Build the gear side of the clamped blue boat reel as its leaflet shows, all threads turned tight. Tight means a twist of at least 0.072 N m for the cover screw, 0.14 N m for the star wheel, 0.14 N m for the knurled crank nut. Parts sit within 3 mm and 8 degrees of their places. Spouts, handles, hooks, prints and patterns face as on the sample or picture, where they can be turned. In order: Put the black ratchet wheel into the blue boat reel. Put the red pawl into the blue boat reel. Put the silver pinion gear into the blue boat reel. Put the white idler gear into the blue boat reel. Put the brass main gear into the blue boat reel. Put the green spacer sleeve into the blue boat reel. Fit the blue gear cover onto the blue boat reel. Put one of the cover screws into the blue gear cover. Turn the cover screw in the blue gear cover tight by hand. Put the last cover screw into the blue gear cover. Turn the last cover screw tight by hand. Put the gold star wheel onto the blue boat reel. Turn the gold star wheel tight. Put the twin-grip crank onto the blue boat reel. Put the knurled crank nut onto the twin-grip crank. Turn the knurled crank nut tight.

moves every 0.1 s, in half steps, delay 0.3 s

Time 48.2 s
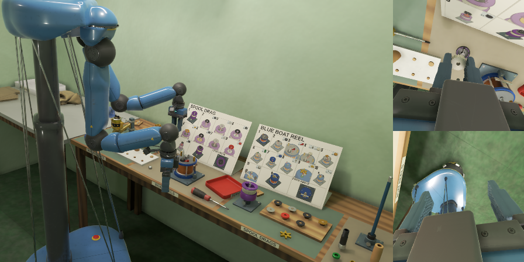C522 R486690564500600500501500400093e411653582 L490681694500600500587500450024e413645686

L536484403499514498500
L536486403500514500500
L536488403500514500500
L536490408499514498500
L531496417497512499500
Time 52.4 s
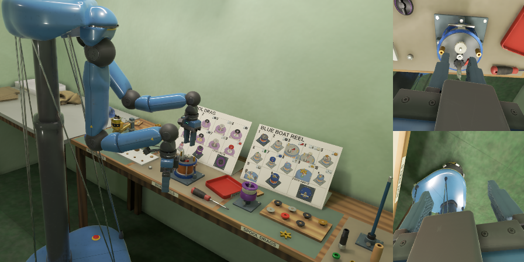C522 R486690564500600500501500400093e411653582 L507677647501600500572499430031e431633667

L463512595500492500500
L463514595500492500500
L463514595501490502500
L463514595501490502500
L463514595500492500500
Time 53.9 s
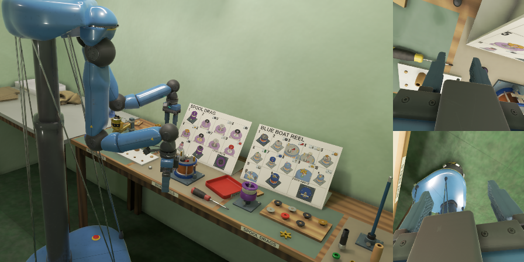C522 R486690564500600500501500400093e411653582 L478684724500600500586500449043e407646694

L461502594502492499500
L459502595503492501500
L458500593501492502500
L461500594500490500500
L461502594500490500500
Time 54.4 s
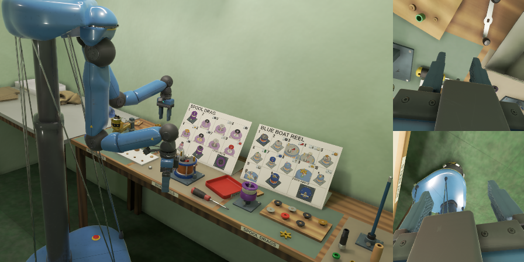C522 R486690564500600500501500400093e411653582 L467685750501600499590499456043e405645703

L460504592503492501500
L462508591503494501500
L472524582500494500500
L484540569500494500500
L499554549
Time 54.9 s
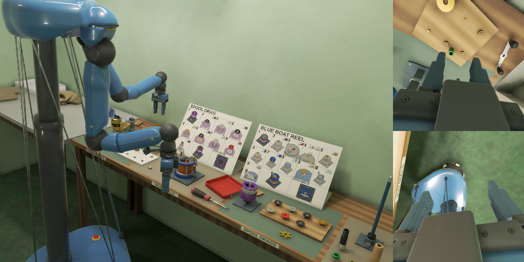C522 R486690564500600500501500400093e411653582 L456686777500600500593500464043e406640716

L509562529
L512562516
L509558509
L506548504
L503536501
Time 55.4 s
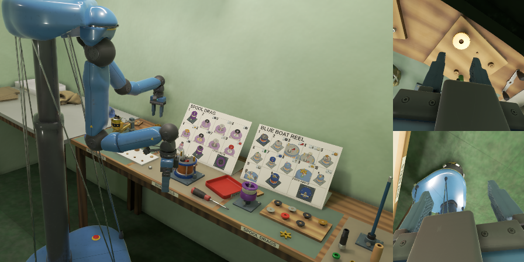C522 R486690564500600500501500400093e411653582 L453698794500600499594500467043e408633728

L501518497
hold
hold
L500500500
hold
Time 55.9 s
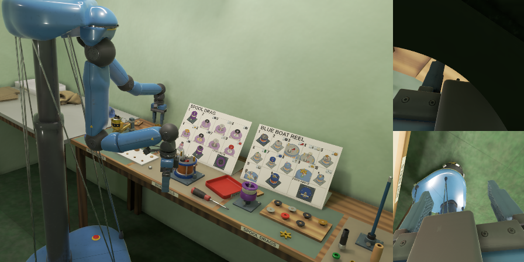C522 R486690564500600500501500400093e411653582 L454710795500600499594500467043e411629732

hold
L500506500
L500516500
L500518500
L500516500
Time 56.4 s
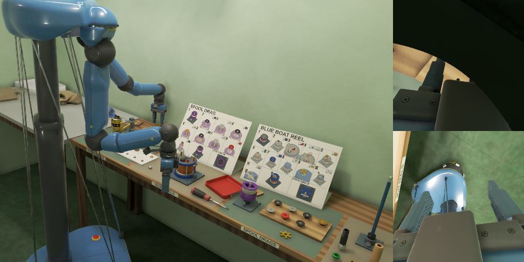C522 R486690564500600500501500400093e411653582 L454710795500600500594500467043e411629732

L500510500
hold
hold
L499500498500500500460
L499500498500500500460
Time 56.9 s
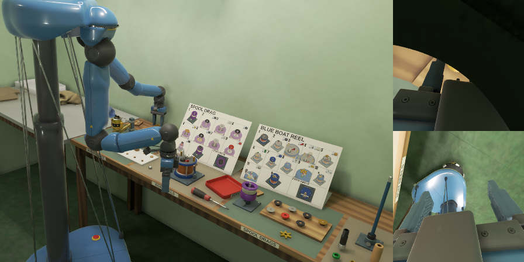C522 R486690564500600500501500400093e411653582 L454714795500600500594500467043e412627733

L500500500500500500460
L500498500500500500463
hold
hold
hold
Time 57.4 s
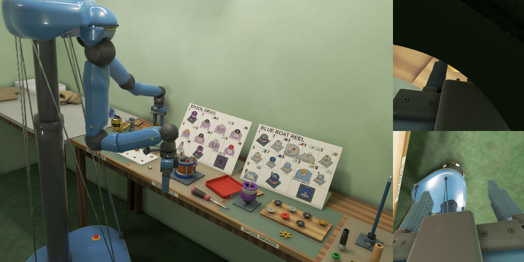C522 R486690564500600500501500400093e411653582 L454714795500600500594500467036e412627733

hold
L500484500
L500470500
L497460499
L496450495
L491440491
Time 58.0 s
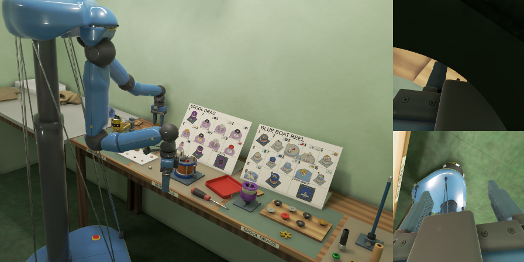C522 R486690564500600500501500400093e411653582 L455711795500600500594500467036e412628733

L489432485
L490430478500500500500
L493432468500502500500
L504444447500506500500
L517458428498510501500
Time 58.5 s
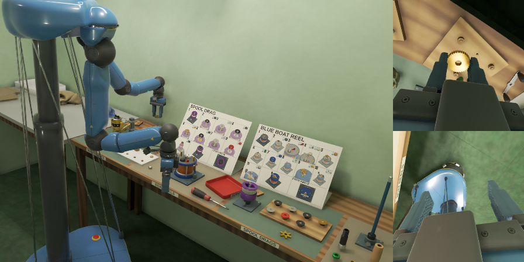C522 R486690564500600500501500400093e411653582 L453696792500600500594500467036e408634727

L529478413498514501500
L537492405500516500500
L537498401500516500500
L537498401498516501500
L536500403498516501500
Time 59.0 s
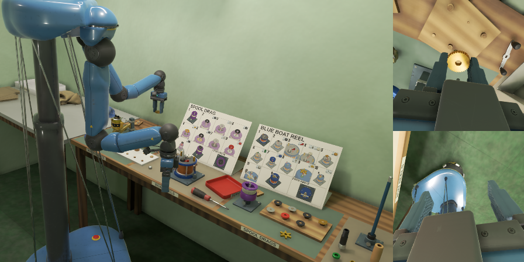C522 R486690564500600500501500400093e411653582 L456684774500600500591500459036e405640716

L536500403500516500500
L538498402499516498500
L539498404497516499500
L536498403498516501500
L536498403500516500500
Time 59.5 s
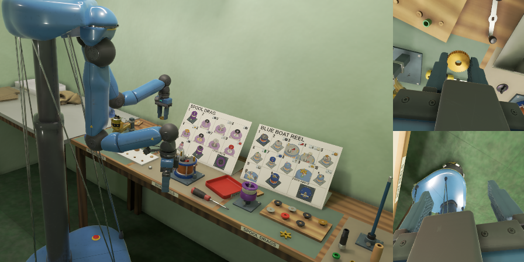C522 R486690564500600500501500400093e411653582 L465684749500600501585501447036e404646702

L536498403500516500500
L536498403498516501500
L539496404497516499500
L539496404499516498500
L536496403499516498500
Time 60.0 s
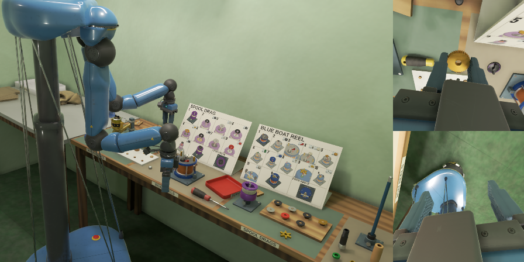C522 R486690564500600500501500400093e411653582 L476683719499600501574501433036e404647693

L533494402500516500500
L533492402500516500500
L534490404497514499500
L531488403497514499500
L529484402500516500500
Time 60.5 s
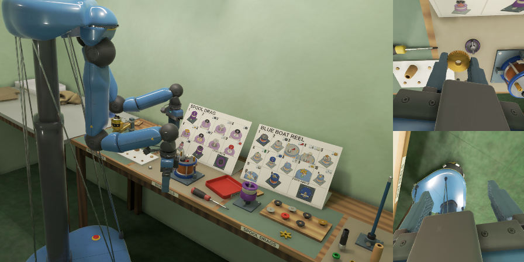C522 R486690564500600500501500400093e411653582 L485683695500600501564501423036e409647685

L527482403500516500500
L525480404498516501500
L525486404497516499500
L523492405499516498500
L522498407500514500500
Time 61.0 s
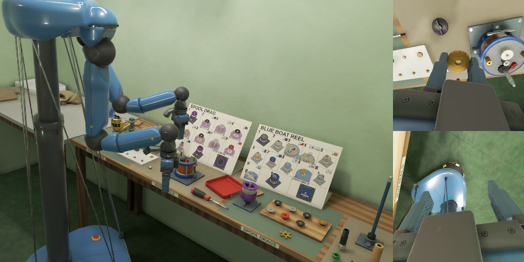C522 R486690564500600500501500400093e411653582 L494679665500600500551501414036e417643676

L523504414500514500500
L517504434499512498500
L510502455499508498500
L505502478
hold
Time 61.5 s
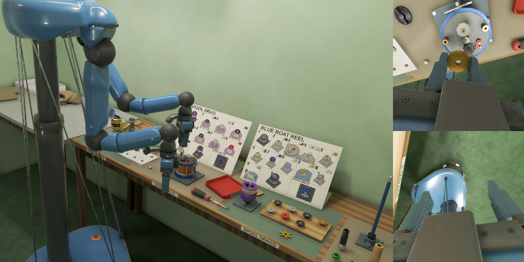C522 R486690564500600500501500400093e411653582 L499678641500600501539501408036e425636665

hold
hold
L498510501
L498520501
L498520501
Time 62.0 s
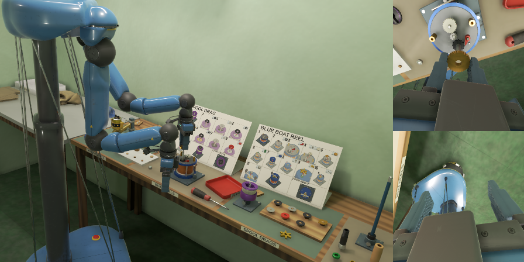C522 R486690564500600500501500400093e411653582 L501678635500600500536500407036e427635662

L501514502
L498508501
L500502500
hold
L500498500
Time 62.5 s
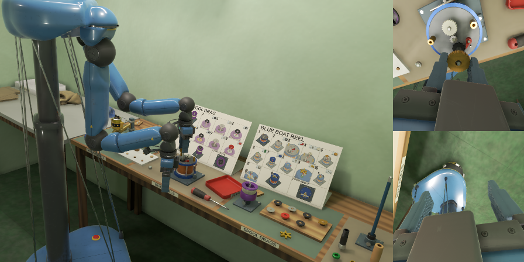C522 R486690564500600500501500400093e411653582 L501683635500600500536500407036e426635662

L500502500
L500516500
L500532500
L500544500
L500542500498500501500
L500530500
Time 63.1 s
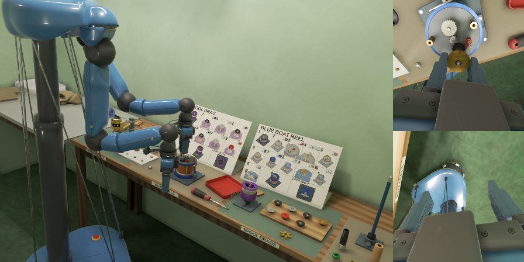C522 R486690564500600500501500400093e411653582 L501684635500600500536500407036e426635662

L500516500500500500510
L500506500502500499506
hold
hold
hold
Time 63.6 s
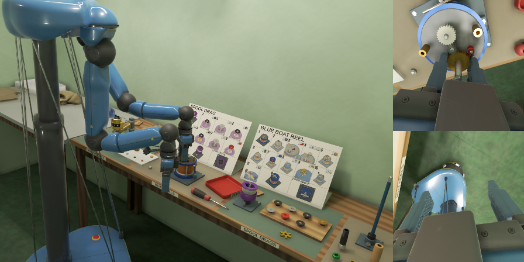C522 R486690564500600500501500400093e411653582 L501694635500600500536500407036e426636663

hold
hold
hold
L500480500
L500456500
L500438500
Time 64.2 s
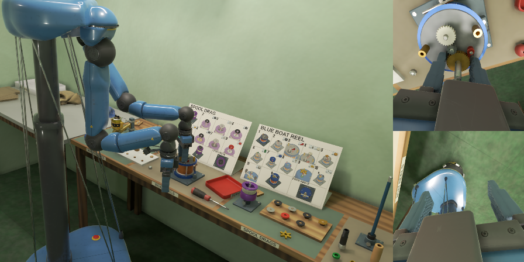C522 R486690564500600500501500400093e411653582 L501694635500600500536500407042e426636663

L499432503
L494442512500498500500
L486460527498494501480
L475484554499488503500
L466502578501482502500
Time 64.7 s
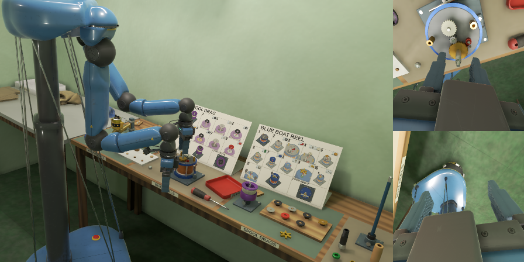C522 R486690564500600500501500400093e411653582 L501682635500600500536500407042e426635662

L463514584500480500500
L465518576500484500500
L475516554503488501500
L484514536503490501500
L481514544500490500500
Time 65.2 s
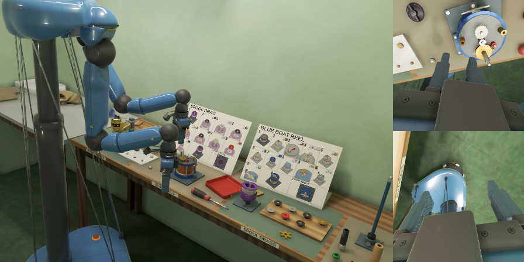C522 R486690564500600500501500400093e411653582 L494678651500600499547499412024e419641670

L473516564500486500500
L464514583500482500500
L461510596500480500500
L459508599500478500500
L461506599501478502500
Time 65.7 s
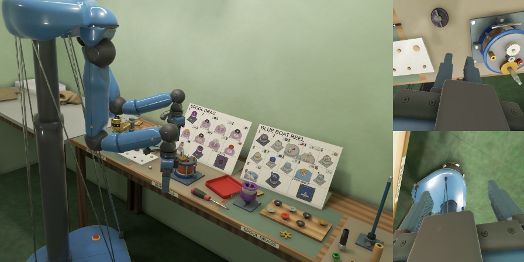C522 R486691564500600500501500400093e411653582 L488682666500600500557500418022e411645676

L462504598503478501500
L463502599502478499500
L461502600500478500500
L461502600501478502500
L460502601503480501500
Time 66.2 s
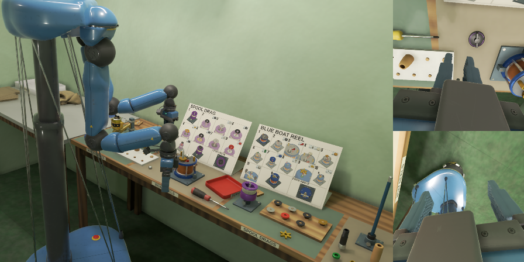C522 R486690564500600500501500400093e411653582 L477684694500600500573500432022e401649684

L460502601503480501500
L461502599500478500500
L463502599500478500500
L463502599503478501500
L461502600503478501500
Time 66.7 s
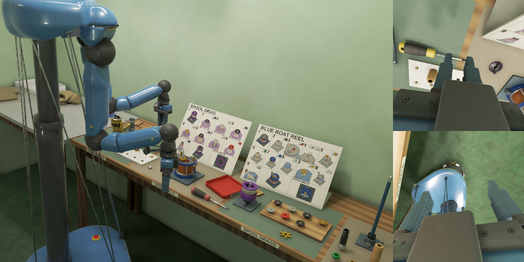C522 R486690564500600500501500400093e411653582 L466685722500600500585500448022e397650691

L461504600500478500500
L464510597500478500500
L469530583503476501500
L474552566503476501500
L485570538502478499500
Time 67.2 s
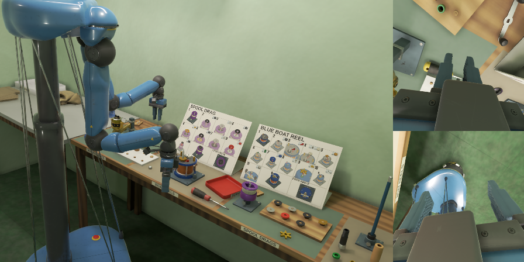C522 R486690564500600500501500400093e411653582 L456686750500600499595500467022e397648700

L494578516502480499500
L499568503501486502500
L502548499500490500500
L502524499
hold
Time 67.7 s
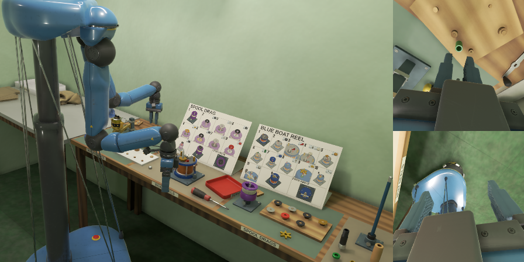C522 R486690564500600500501500400093e411653582 L450701765500600499599500489022e397647705

hold
hold
L500506500
L502514499
L503516501
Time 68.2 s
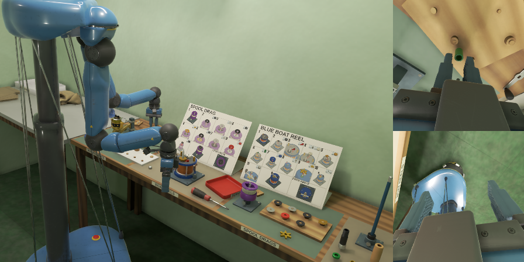C522 R486690564500600500501500400093e411653582 L450708765500600499600500493022e397647705

L501516502
L501516502
L500514500
L500508500
hold
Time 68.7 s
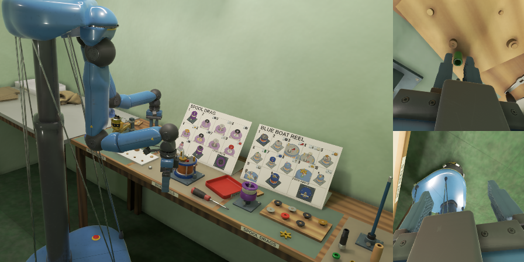C522 R486690564500600500501500400093e411653582 L450712765500600499600500493022e398647706

hold
L500498500501500502478
hold
hold
hold
hold
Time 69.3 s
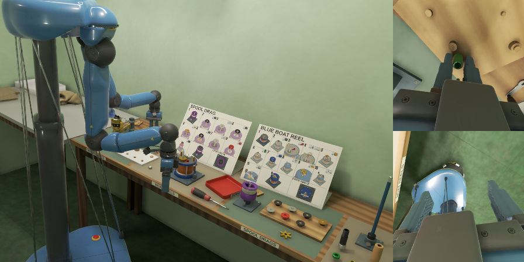C522 R486690564500600500501500400093e411653582 L450713765500600500600500493022e398646706

hold
L499488498
L499470498
L500448500
L500430500
L501420497501500497500
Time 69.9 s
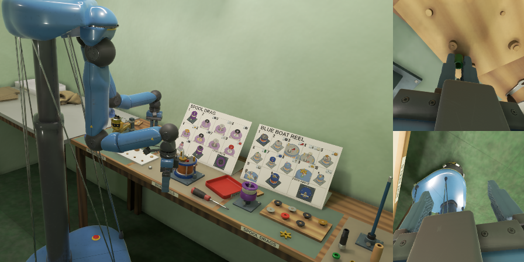C522 R486690564500600500501500400093e411653582 L450712765499600500600501493015e398647706

L503418492501502497500
L507430486504502498500
L510448480503504496500
L513468472503506496500
L517482465505508496500
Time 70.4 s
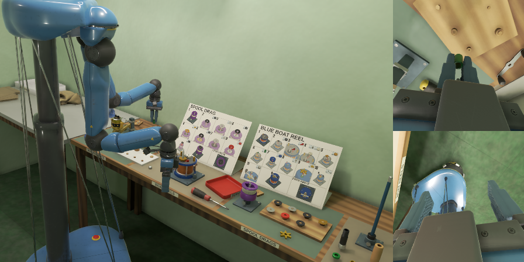C522 R486690564500600500501500400093e411653582 L451693764501600501600499492015e397647705

L522488448503512496500
L529486431502518495500
L535486419500520496500
L536488417499522498500
L535490419499522498500
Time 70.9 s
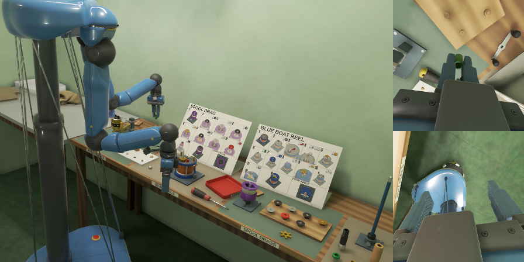C522 R486690564500600500501500400093e411653582 L455684755505600504599496485015e396648700

L535490419498522496500
L535490419498522496500
L535488419498522496500
L535488419499522498500
L534488417501524497500
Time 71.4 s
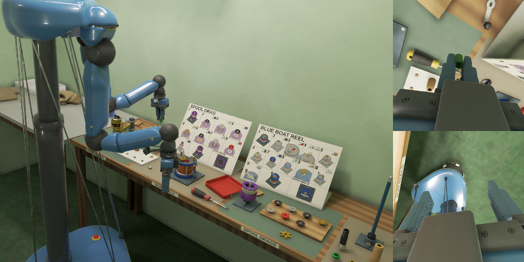C522 R486690564500600500501500400093e411653582 L464681732508600503593493465015e395650692

L535490419500524496500
L533490420498522496500
L533488420499522498500
L535488419501522497500
L535490419500522496500
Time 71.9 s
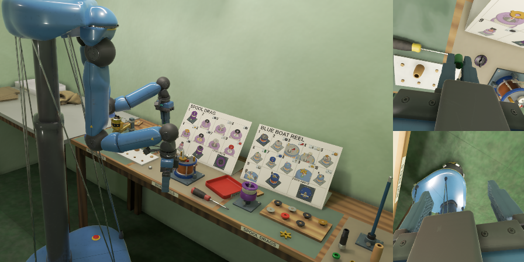C522 R486690564500600500501500400093e411653582 L474678710512599502583491445015e396650687

L535490419498522496500
L535488419500522496500
L535488419500522496500
L534490417501522497500
L534488417501522497500
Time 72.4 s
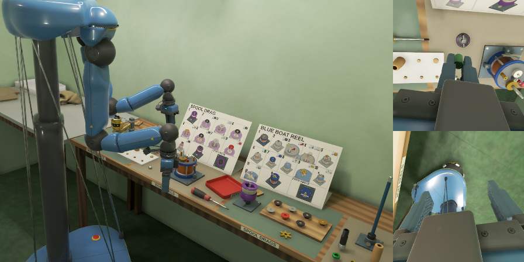C522 R486690564500600500501500400093e411653582 L482676689514599500571490430015e401649683

L535490419501524497500
L533492420501524497500
L529492422502522499500
L526494428501520502500
L519498447502516504500
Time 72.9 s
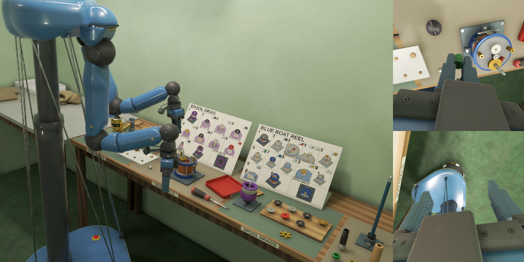C522 R486690564500600500501500400093e411653582 L492672664517599497552489415015e410646676

L511500464502512504500
L512506459502512508500
L513512447504516513500
L511516448506514517500
L509518458505510520500
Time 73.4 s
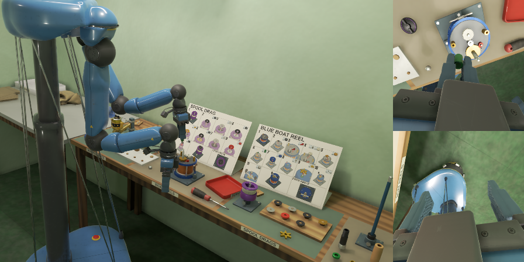C522 R486690564500600500501500400093e411653582 L498671647514599497537492407015e418642669

L504512476503506512500
hold
hold
hold
hold
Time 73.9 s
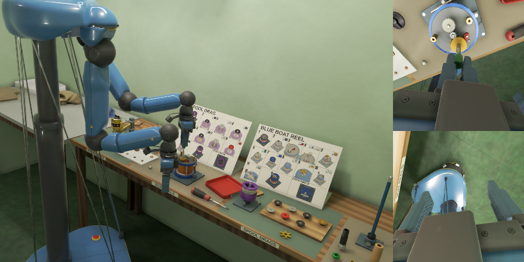C522 R486691564500600500501500400093e411653582 L501676635500600501527501404015e428634662

hold
L502510499
L503520501
L501520502
L498514501
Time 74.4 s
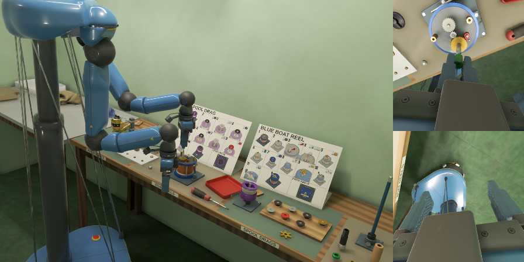C522 R486690564500600500501500400093e411653582 L501676635500600500527500404015e427634662

L498508501
hold
hold
hold
L500514500
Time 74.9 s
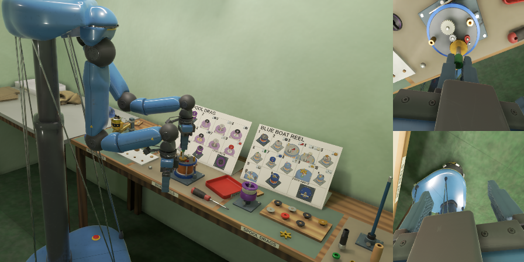C522 R486690564500600500501500400093e411653582 L501680635500600500527500404015e427635662

L500528500
L498536501
L500534500498500501500
L500524500
L500514500500500500510
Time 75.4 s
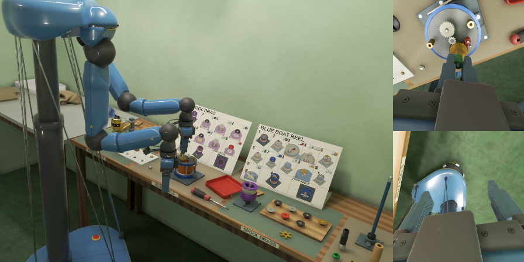C522 R486690564500600500501500400093e411653582 L501684635500600500527500404015e427635662

L500508500500500500506
L500502500500500500500
hold
hold
hold
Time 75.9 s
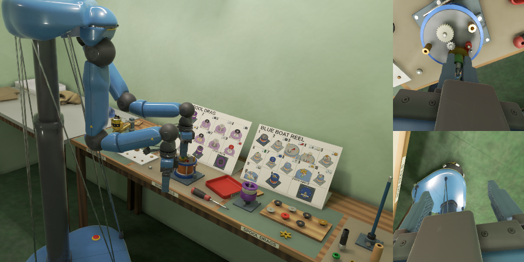C522 R486690564500600500501500400093e411653582 L501689635500600500527500404015e426635663

hold
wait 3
R498490510 L498480501
R495484522500502500460 L496460506499498498500
R489488547500504500460 L488446521500496496500
R483496572500506500460 L478440537500494496500
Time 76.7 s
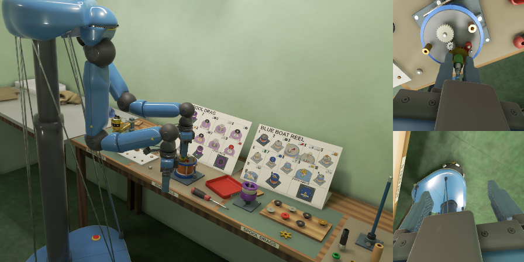C522 R486690564500600500501500400093e411653582 L501689635500600500527500404021e426635663

R481498586500506500460 L468450558501490493500
R476498593500506500472 L457458578500488491500
R473498597500508500500 L451484579499488489500
R479500594502508499500 L455496577499488489500
R482502593502506499500 L460502574500488491500
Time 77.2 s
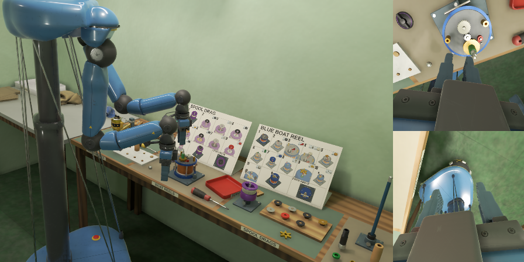C522 R483688581500600499497499400051e407652581 L496675644505600500533498406021e421639666

R484502592503506501500 L461504572500488491500
R484502592503508501500 L459502573500488491500
R480500594502508499500 L456500574500488491500
R479498594502508499500 L454500575500488491500
R480500587501506502500 L454502575501488493500
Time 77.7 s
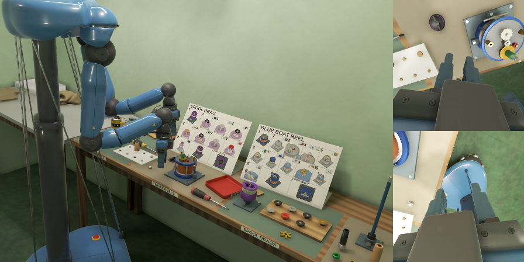C522 R477689607500600499490499401044e406652577 L484674666515599500543493410021e404648676

R486500569501504502500 L453500573501488497500
R493500545503504501500 L452500572502488499500
R498500523 L449500571504488500500
R499500507 L449500569505488502500
R498500501500500500500 L447500570504490503500
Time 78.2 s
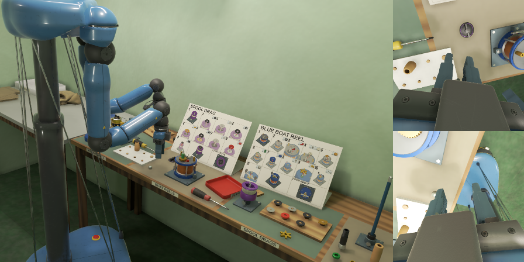C522 R473689629500600499484499401044e414653580 L471674687522598501553490416021e389652681

L445500571504490503500
L447500570504488505500
L448500571506488504500
L448500571505490502500
L448500571505490502500
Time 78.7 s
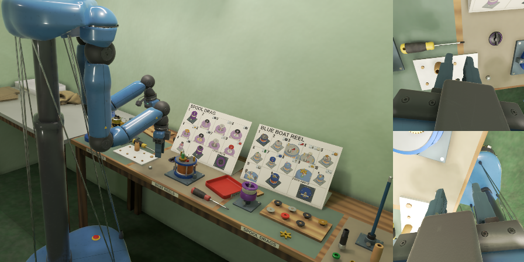C522 R472689631500600500483500401044e415653580 L457674707520598507562493421021e378653682

L448498571505488502500
R500498500 L448498571505488502500
L448500571505490502500
L448500571506490504500
L448500571504488505500
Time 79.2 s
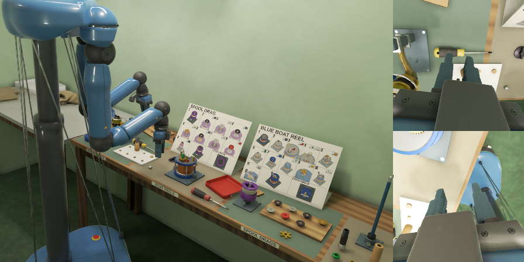C522 R472689631500600500483500401044e415653580 L442674727517598512570497428021e373653680

L445502571504488503500
L441504566504490503500
L437508559502490504500
L430516549500488504500
L427520537498488505500
